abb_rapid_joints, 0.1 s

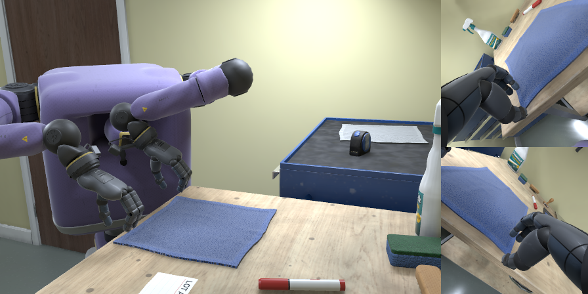R joints 91 34 -83 100 69 -57 24, 557 -68 43, 2 2 -100, 70 72 3, 38, tips 17 14 105, 26 67 106, 7 67 106. L joints 112 7 -105 116 86 -114 148, 400 86 47, -10 19 -98, -70 -71 -7, 38, tips 17 -14 105, 26 -67 106, 7 -67 106. Torso joints 285. Camera 1356 -149 390, -90 35 -25, 36 93 -3
T_ROB_R: MoveAbsJ [90.9,33.8,-83.3,100.3,69.4,-57.2,24.0], vmax, fine, tool0;
T_ROB_R: g_MoveTo 37.6;
T_ROB_R: Set_thumb [16.8,13.6,105.4];
T_ROB_R: Set_index [26.3,66.8,106.3];
T_ROB_R: Set_middle [7.2,66.8,106.3];
T_ROB_L: MoveAbsJ [111.5,7.4,-104.8,116.4,85.8,-113.9,147.9], vmax, fine, tool0;
T_ROB_L: g_MoveTo 37.5;
T_ROB_L: Set_thumb [16.9,-13.7,105.3];
T_ROB_L: Set_index [26.3,-66.8,106.2];
T_ROB_L: Set_middle [7.2,-66.8,106.2];
Set_torso [285.2];

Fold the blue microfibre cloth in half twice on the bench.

T_ROB_R: MoveAbsJ [90.7,33.3,-83.5,99.9,69.0,-57.1,24.2], vmax, fine, tool0;
T_ROB_R: g_MoveTo 36.2;
T_ROB_R: Set_thumb [16.8,15.6,105.4];
T_ROB_R: Set_index [26.3,65.8,106.3];
T_ROB_R: Set_middle [7.2,66.9,106.3];
T_ROB_L: MoveAbsJ [111.3,7.7,-105.3,116.2,85.2,-113.6,147.5], vmax, fine, tool0;
T_ROB_L: g_MoveTo 36.4;
T_ROB_L: Set_thumb [16.9,-15.7,105.3];
T_ROB_L: Set_index [26.3,-66.9,106.1];
T_ROB_L: Set_middle [7.2,-66.9,106.1];
